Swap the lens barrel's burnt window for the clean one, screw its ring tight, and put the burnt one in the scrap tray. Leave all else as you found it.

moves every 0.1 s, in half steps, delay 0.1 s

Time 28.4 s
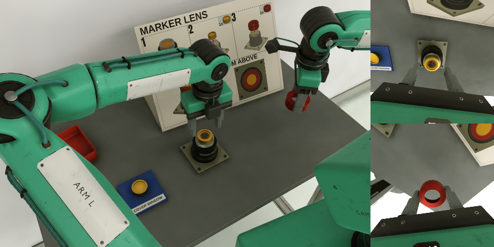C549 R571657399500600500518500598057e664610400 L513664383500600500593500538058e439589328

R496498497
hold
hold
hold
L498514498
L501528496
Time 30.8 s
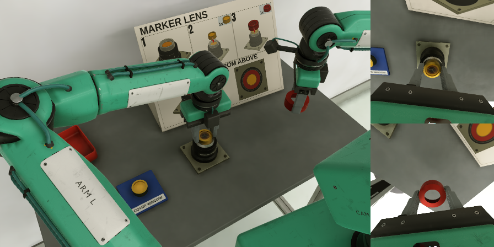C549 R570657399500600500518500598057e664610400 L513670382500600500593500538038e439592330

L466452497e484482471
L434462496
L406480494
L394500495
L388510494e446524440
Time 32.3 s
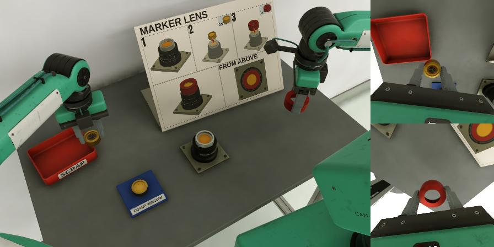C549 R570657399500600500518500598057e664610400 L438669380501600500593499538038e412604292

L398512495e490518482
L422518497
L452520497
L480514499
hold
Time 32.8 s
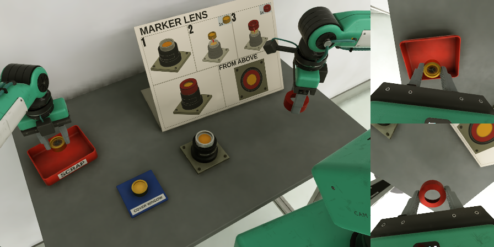C549 R570657399500600500518500598057e664610400 L417674380501600500593500538038e409609287

hold
L502496498
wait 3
L504496499
hold
hold
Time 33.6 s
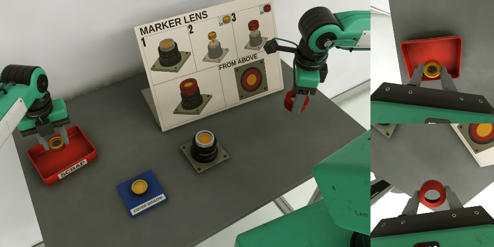C549 R570657399500600500518500598057e664610400 L417674380500600500593500538038e409609287

hold
L502514498
L502534498
L503550496
L505552497
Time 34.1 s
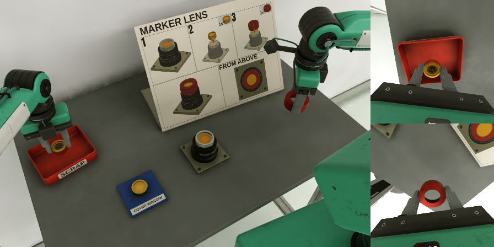C549 R570657399500600500518500598057e664610400 L417679380500600500593500538038e409610287

L503542496e501510510
L502524498
L502508498
L502502498500500500515
hold
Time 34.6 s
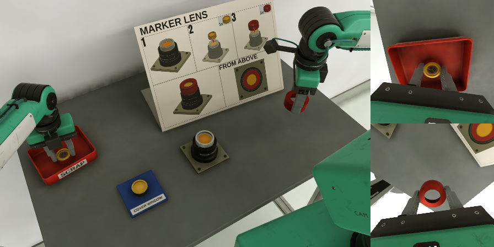C549 R570657399500600500518500598057e664610400 L417687380500600500593500538038e409613288

L502498498
hold
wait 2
L502472498
L505446497
L522426489
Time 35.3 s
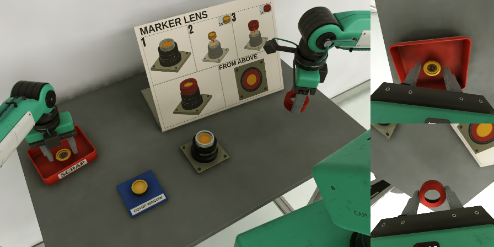C549 R570657399500600500518500598057e664610400 L417684380500600500593500538053e409613288

L544424478e504470486
L572450466
L593484455500500500505
L604502450
L608506451500500500500e501494496
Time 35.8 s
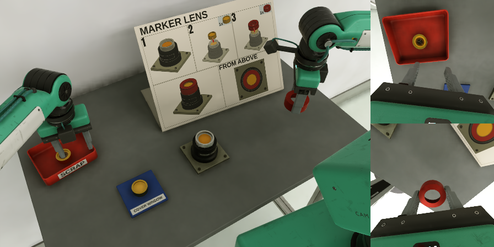C549 R570657399500600500518500598057e664610400 L434672372500600500593500538058e409608283

L608506451e504488503
L608506451e505486509
L606508451
L600512454
L576522465
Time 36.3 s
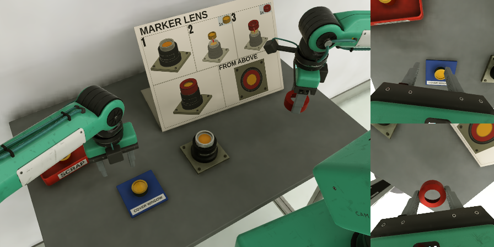C549 R570657399500600500518500598057e664610400 L462674359499600500593501538058e410605283

L546528478
L522522489
hold
hold
L502498498
L502500498
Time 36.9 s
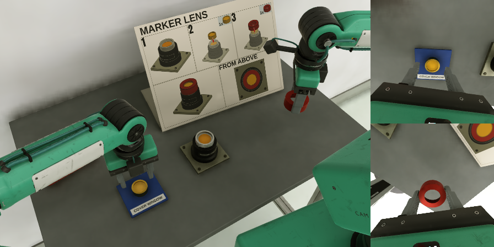C549 R570657399500600500518500598057e664610400 L471678355500600500593500538058e410605287

L505514493
L506528489
L505534493e501508510
L503532496
L500520498
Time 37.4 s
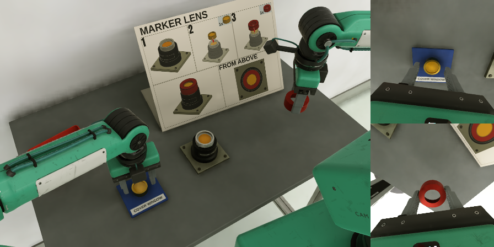C549 R570657399500600500518500598057e664610400 L472685354500600500593500538058e410607288

hold
hold
L502498498500500500460
L502498498500500500460
L500498498500500500460
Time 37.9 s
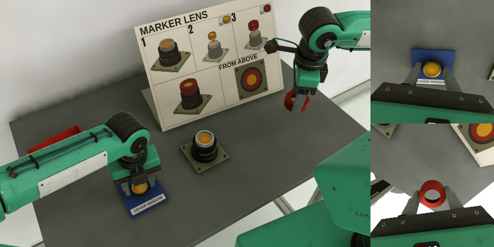C549 R570657399500600500518500598057e664610400 L472686354500600500593500538039e410608288

L500498498500500500490
L500498498500500500490
L502498498500500500490
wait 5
L502478498
L506456501
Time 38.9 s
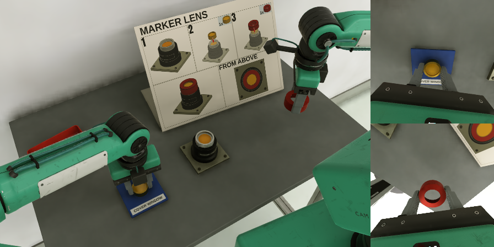C549 R570657399500600500518500598057e664610400 L472685354500600500593500538038e410607288

L522438513
L542432528e526456544
L563440541498500500500e538450570
L576452549494500499500
L580458550492500497500
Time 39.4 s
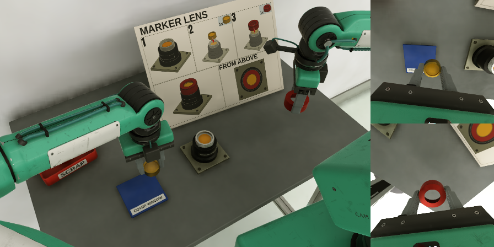C549 R570657399500600500518500598057e664610400 L482671361500600498593500538038e415599296

L580460550491500495500
L580466548489500494500e558478585
L580476550489500494500e563484584
L582488550491500495500e563494582
L576504547e560504575
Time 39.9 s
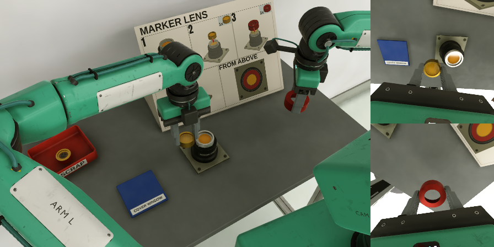C549 R570657399500600500518500598057e664610400 L505662377505599487593501538038e433591323

L554518534498500498500e545510555
L528526518
L509518505
hold
hold
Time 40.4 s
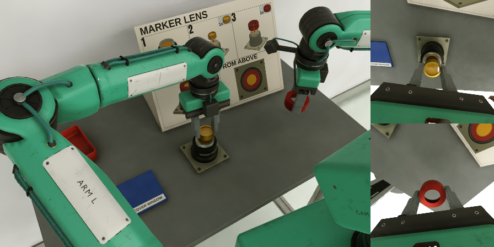C549 R570657399500600500518500598057e664610400 L513667382506599486593500538038e440593332

hold
hold
hold
L496500497
hold
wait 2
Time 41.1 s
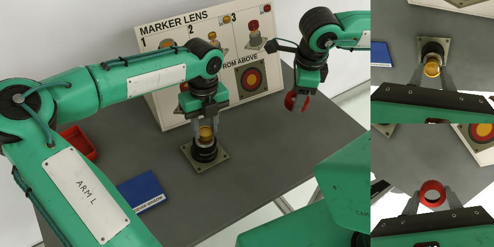C549 R570657399500600500518500598057e664610400 L513667382506599486593500538038e439593331

L499504496
L499510496
L498510498
L498508500
L498504502
L497502504
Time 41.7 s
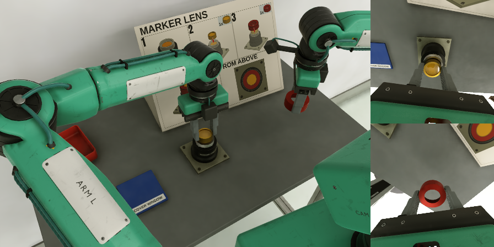C549 R570657399500600500518500598057e664610400 L513670382506599486593500538038e439595332

L500500502504500503500
L500502498510500503500
L498504498515500506500
L499504496519500507500
L501504496515500506500
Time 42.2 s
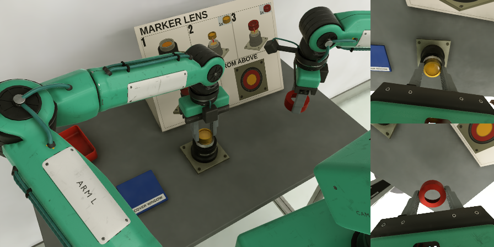C549 R571657399500600500518500598057e664610400 L513671382503600492593500538038e439594331

L501504496508500503500
hold
L499500496502500500500
hold
hold
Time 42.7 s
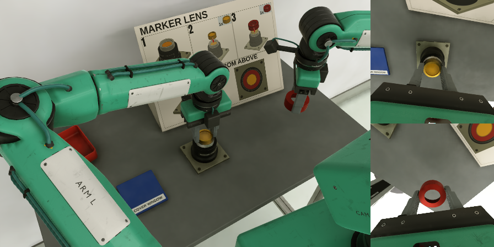C549 R571657399500600500518500598057e664610400 L513671382500600500593500538038e439592330

L500502498500500500518
hold
hold
L498498498
R496498497 L498494498
